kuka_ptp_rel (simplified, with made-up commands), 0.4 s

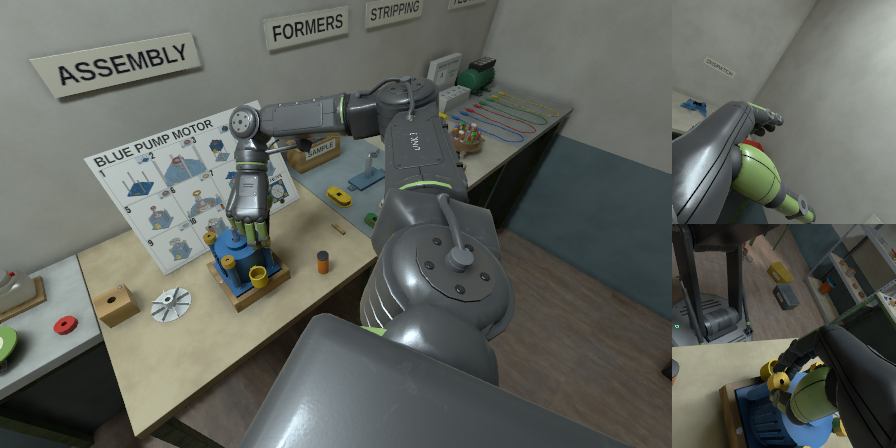R joints 99 75 -112 87 132 -88 -108, 367 -383 963, -2 5 -100, -40 91 6, 15, tips 14 33 123, 23 63 125, 6 63 125, -10 40 62, -21 40 56. L joints 13 110 27 135 44 -72 150, 434 334 1411, 95 -26 -16, -30 -91 -29, 96, tips 15 12 123, 21 -106 124, 4 -106 125, -13 -107 122, -28 -104 102. Torso joints 450. Base. Head -65 45. Camera 56 -74 1421, 30 -64 -71, -91 -43 0

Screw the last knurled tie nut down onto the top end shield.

R: PTP_REL {A1 -1.58, A2 17.52, A3 3.58, A4 17.57, A5 -8.64, A6 28.25, A7 39.13}
R: GRIP(0.4)
R: SET_thumb({thumb_x -4.5, thumb_y -18.0, thumb_z 18.9})
R: SET_index({index_x 2.2, index_y 11.4, index_z 6.4})
R: SET_middle({middle_x 0.7, middle_y 9.3, middle_z 7.7})
R: SET_ring({ring_x 0.1, ring_y 0.9, ring_z -3.0})
R: SET_little({little_x -0.7, little_y 0.9, little_z -2.8})
